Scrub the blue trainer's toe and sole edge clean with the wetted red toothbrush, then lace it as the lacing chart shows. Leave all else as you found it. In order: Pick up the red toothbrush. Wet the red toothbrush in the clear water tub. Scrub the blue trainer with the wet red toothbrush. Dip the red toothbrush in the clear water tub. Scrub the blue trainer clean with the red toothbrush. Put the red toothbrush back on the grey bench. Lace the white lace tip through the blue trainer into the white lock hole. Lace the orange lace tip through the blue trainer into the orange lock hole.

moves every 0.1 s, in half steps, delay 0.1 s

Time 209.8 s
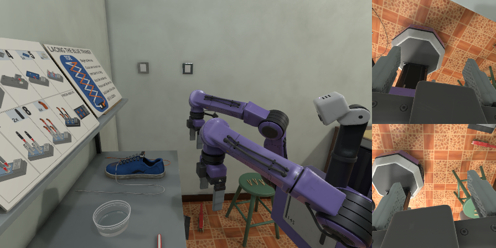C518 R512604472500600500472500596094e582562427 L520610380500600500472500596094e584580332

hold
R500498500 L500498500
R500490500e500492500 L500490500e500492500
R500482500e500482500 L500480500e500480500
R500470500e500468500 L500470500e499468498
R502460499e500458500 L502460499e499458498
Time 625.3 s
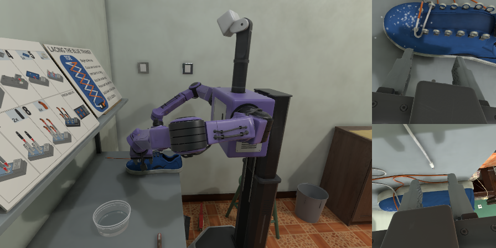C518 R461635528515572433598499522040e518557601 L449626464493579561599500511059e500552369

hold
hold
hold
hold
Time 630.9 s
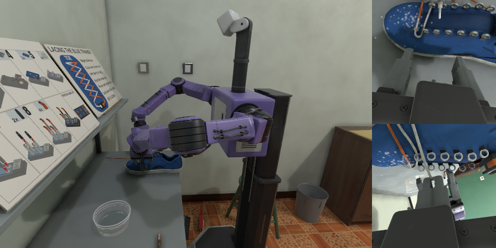C518 R446619482526563427597483519004e487547574 L449626464493579561599500511059e500552369

R503522490 L500500500500500500468
R503524490e495516496
R503520493
R501514494 L501500502498500501500
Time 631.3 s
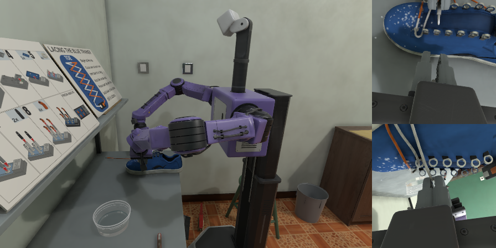C518 R447622481526563427597482519004e486548573 L449626464493579561599500511012e500552369

R503510493 L502504506486496498500e488482521
R502506489 L503508510473492497500
R502504486 L502510516464490494500
R504502485 L502510516462490495500
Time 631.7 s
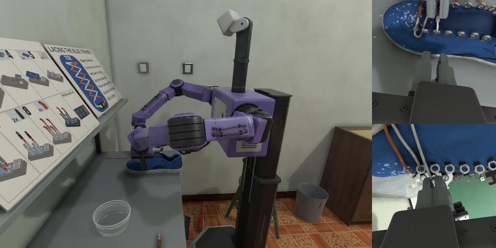C518 R447624480526563427597483519004e485550572 L450627465493583556599500513012e499549372

R505502487 L500510514467490494500
R505502487 L499508513473492497500
R503504488 L499508513482496498500
R503504488 L499506513490498500500
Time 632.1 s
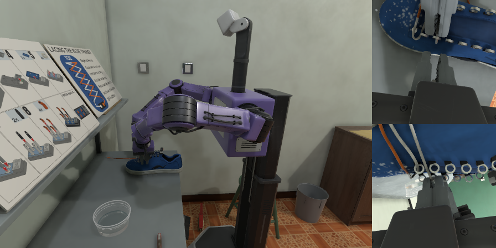C518 R447625477526563427597483519004e485550571 L450628468493592538598500518012e494540384

R503502490 L499506513
R501502492 L498506511
R501500494 L499504508
hold
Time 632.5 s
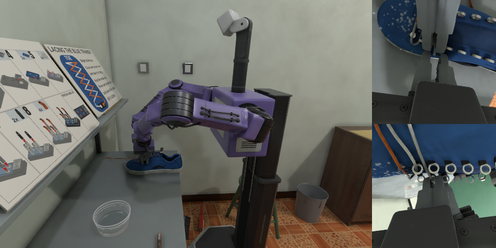C518 R448625476526563427597483519004e484550570 L450630470493594534598500519012e493539388

hold
hold
L500500500500500500488
hold
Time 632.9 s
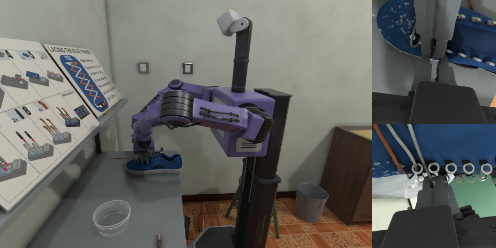C518 R448625475526563427597483519004e484550570 L449630471493594534598500519012e493539389

hold
hold
hold
hold
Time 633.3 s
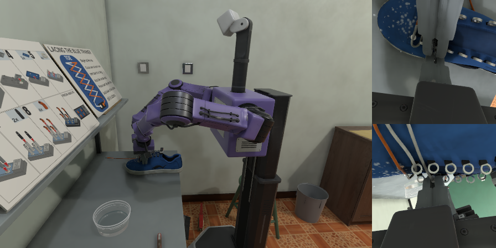C518 R448625475526563427597482519004e484550570 L449630471493594534598500520002e493539389

R500500500501500502510
R500500500501500502508
hold
R500500500500500500500
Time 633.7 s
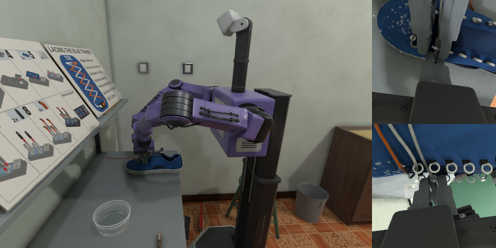C518 R448625475525563427597483519013e484550570 L449630471493594534598500519002e493539389

L502500496
L502502489
L505504479
L506506471
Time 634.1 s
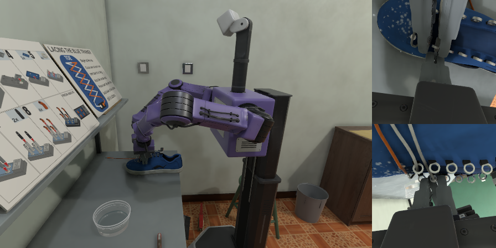C518 R448625475525563427597483519012e484550570 L449630470493594534598500519002e493539388

L508508463
L510510456
L510512449e517506458
L512512445e519508454
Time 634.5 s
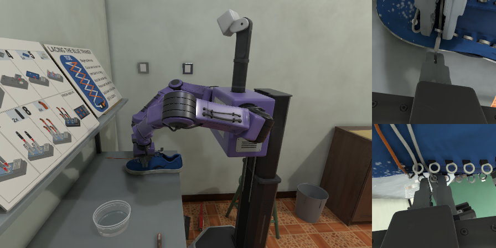C518 R448625475525563427597483519012e484550570 L451631464493594534598501519002e495539384

L510500441497500500500e523500454
L508476443494500502500
L501438450486498505500
L492400461477496509500
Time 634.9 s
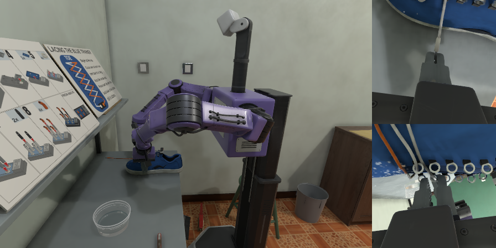C518 R448625475525563427597483519012e484550570 L452631455492594533598501519002e498539376

L484370474471494514500e536404519
L482356486470494519500e540402528
L483350490473494524500e549406524
L488348494480494527500e556412516
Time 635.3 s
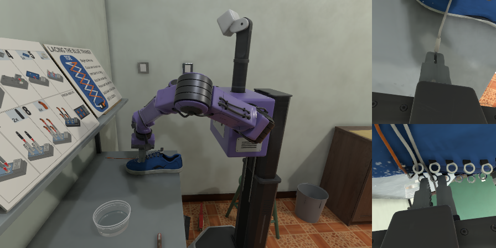C518 R448625475525563427597483519012e484550570 L450612449484597519597511521002e505525377

R498488501 L492346496485494530500e564420511
R495466506 L494346499489494533500e566428507
R494446512 L494346499490494534500e569436507
R493434515 L494346499490494534500e567442508
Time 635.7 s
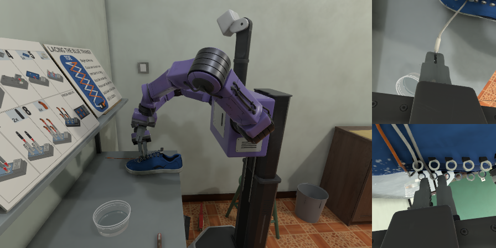C518 R447624476525563427597483518012e484549570 L448587448467594509593530523002e515511379

R502434520498504504500 L494344499490494534500e564448511
R514434529495510511500 L494344499490496534500e563454512
R532434538494518519500 L496344501490496534500e559460514
R548432547491524526500 L498344501492494533500e543474506
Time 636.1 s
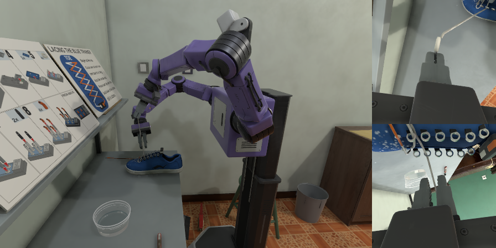C518 R447613479522563426598485516012e489543575 L447560448449586503584549523002e526502380

R546442541491522526540 L498342501493494535500e524488500
R532464524494514516540 L497342500491494536500e513494498
R513486508497506507540 L495344496491494536500e504496502
R502498499500500500540 L492344496491494536500e507492510
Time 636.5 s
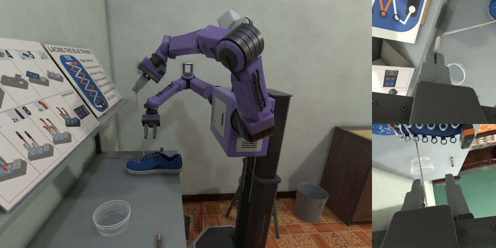C518 R454603486503562421600500504049e503540589 L447533448433574497572566522002e531498381

R499500498500498500536 L493346497493496535500e500494514
L497344500493496535500e505488524
R503498500500500500500 L502352499492496530500e509486526
L502370496494496526500e511482529
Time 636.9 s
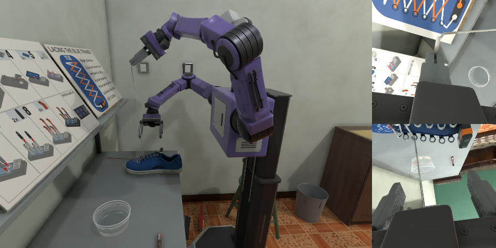C518 R454602486503562421600500504094e504540590 L446507448420559492557580521002e532497383

R500500500 L501396494496496518500e509486526
L500422493
L500446493
hold
